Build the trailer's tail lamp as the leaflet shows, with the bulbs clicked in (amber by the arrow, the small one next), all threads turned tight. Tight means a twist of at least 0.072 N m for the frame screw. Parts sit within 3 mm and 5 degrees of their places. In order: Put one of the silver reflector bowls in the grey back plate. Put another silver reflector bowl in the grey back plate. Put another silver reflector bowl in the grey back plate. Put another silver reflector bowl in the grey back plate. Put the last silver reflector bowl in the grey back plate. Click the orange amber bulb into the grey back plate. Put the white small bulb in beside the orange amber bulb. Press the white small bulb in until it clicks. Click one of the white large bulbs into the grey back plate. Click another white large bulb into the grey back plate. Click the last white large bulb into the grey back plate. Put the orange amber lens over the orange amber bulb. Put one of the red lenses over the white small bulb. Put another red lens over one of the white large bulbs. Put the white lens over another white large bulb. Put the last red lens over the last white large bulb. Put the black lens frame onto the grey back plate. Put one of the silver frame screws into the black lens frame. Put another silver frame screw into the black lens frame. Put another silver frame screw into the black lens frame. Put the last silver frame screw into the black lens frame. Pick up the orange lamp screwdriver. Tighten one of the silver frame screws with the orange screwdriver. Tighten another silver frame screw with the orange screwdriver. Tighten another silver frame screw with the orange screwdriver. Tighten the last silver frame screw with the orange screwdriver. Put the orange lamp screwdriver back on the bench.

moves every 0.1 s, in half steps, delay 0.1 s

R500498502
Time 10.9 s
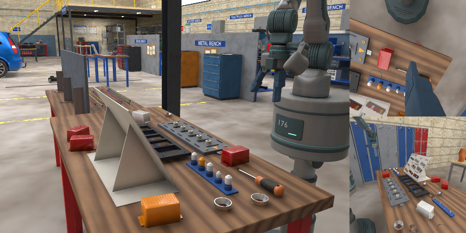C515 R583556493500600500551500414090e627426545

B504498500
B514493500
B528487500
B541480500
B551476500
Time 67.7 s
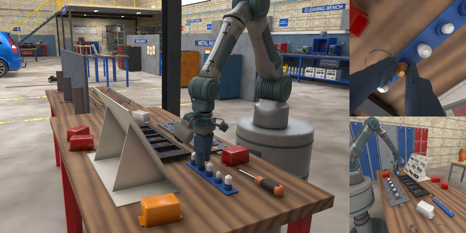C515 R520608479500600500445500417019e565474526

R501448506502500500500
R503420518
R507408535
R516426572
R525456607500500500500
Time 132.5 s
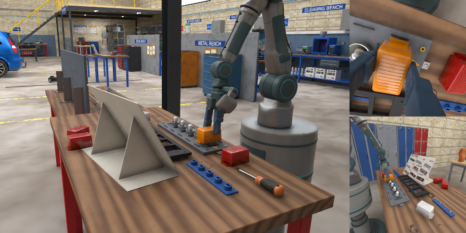C515 R540599535494599489544492411054e592456563

R502510500
R502510500
R502510500
R502508502
R502506502
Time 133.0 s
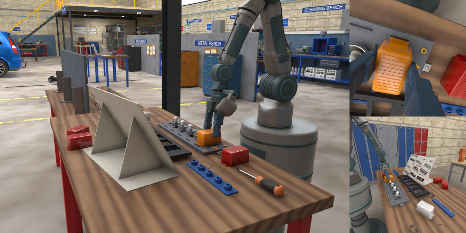C515 R540602535494599489544493411054e589457562

hold
R502498502
hold
hold
hold
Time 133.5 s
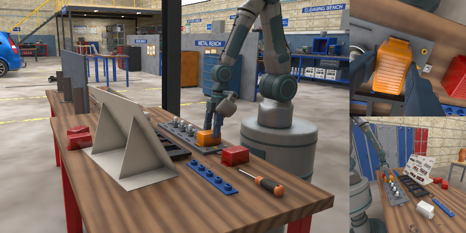C515 R540603535493599488544493411054e589457562

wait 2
R501498504500500500515
R499498506
hold
R500496502
R504478497
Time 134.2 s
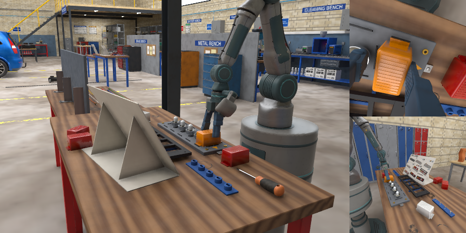C515 R540603535494599488544492411069e589457562

R506456491
R515430475
R526420454502498500500
R542436425
R556464400504498497500
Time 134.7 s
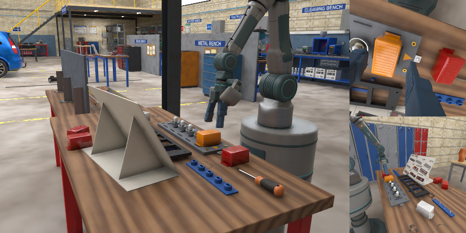C515 R545588527493599490545494411069e604454567

R563486384503498495500
R562494380501496496500
R565498384501496496500
R567500383501498496500
R567500383501498496500
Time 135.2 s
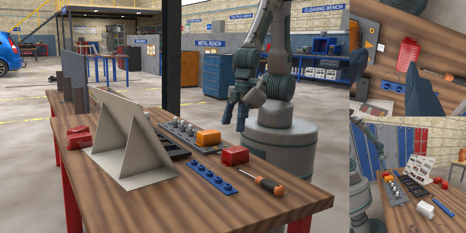C515 R558586501495600493546497412069e603455560

R567500383501496496500
R565500384501496496500
R565500384501496496500
R565500384501498496500
R565500386501498496500
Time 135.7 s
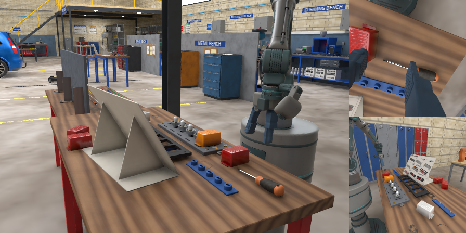C515 R575586468497600497549499413069e601460538

R565500386501498496500
R565502386501496496500
R562506390
R558512397501498496500
R549522415
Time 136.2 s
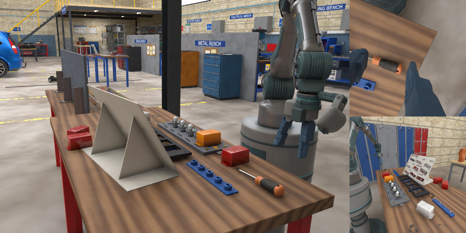C515 R589587442498600500550500413069e604468522

R538532434500498498500
R523536461
R511534484
R504520497
hold
